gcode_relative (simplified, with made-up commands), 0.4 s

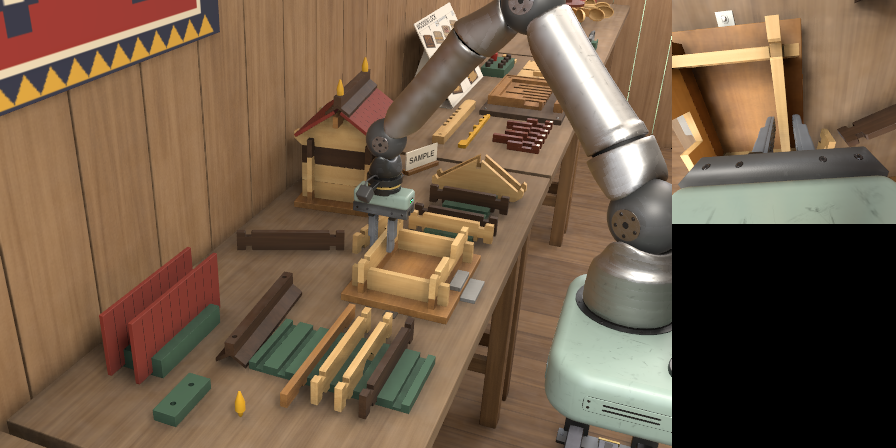R 510 -141 67, 0 0 -100, 100 -1 0, 24. Base. Camera 78 1155 787, 34 -83 -45, -92 -38 1

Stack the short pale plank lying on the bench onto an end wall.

G91 G1 X2.8 Y-6.7 Z25.0 A0.1 B0.1 C-0.3 S24.4
